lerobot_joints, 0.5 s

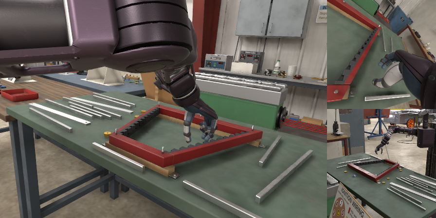R joints 100 13 -111 80 65 -61 77, 609 26 113, 0 0 -100, 100 3 0, 38, tips 13 14 104, 20 64 105, 6 64 105, -8 34 55, -18 33 50. Torso joints 653. Base. Camera 300 -436 335, 39 88 -27, 92 -39 7
{"j1.pos": 100.1, "j2.pos": 12.7, "j3.pos": -110.6, "j4.pos": 80.2, "j5.pos": 65.3, "j6.pos": -60.5, "j7.pos": 77.3, "grip.pos": 47, "thumb_x.pos": 12.7, "thumb_y.pos": 14.1, "thumb_z.pos": 104.5, "index_x.pos": 20.1, "index_y.pos": 64.3, "index_z.pos": 105.2, "middle_x.pos": 5.7, "middle_y.pos": 64.4, "middle_z.pos": 105.2, "ring_x.pos": -8.2, "ring_y.pos": 33.9, "ring_z.pos": 55.4, "little_x.pos": -17.6, "little_y.pos": 32.6, "little_z.pos": 50.0, "t1.pos": 652.8, "forward.pos": 0.0, "left.pos": 0.0, "turn_left.pos": 0.0}

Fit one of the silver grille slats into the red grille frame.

{"j1.pos": 103.4, "j2.pos": 21.6, "j3.pos": -111.4, "j4.pos": 105.7, "j5.pos": 59.5, "j6.pos": -58.1, "j7.pos": 78.8, "grip.pos": 47, "thumb_x.pos": 12.8, "thumb_y.pos": 14.2, "thumb_z.pos": 104.5, "index_x.pos": 20.1, "index_y.pos": 64.3, "index_z.pos": 105.3, "middle_x.pos": 5.7, "middle_y.pos": 64.4, "middle_z.pos": 105.2, "ring_x.pos": -8.2, "ring_y.pos": 34.0, "ring_z.pos": 55.4, "little_x.pos": -17.4, "little_y.pos": 32.5, "little_z.pos": 50.0, "t1.pos": 652.9, "forward.pos": 0.0, "left.pos": 0.0, "turn_left.pos": 0.0}
